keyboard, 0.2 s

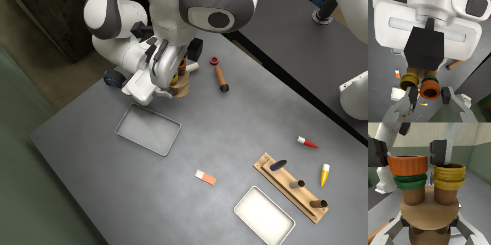R -40 571 322, 82 0 -57, -57 0 -82, 58. L -30 483 335, 0 100 0, 40 0 92, 37. Camera 1591, -3 94 34, 100 4 0

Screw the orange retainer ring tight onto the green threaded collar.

R> x5 L> r2 q2
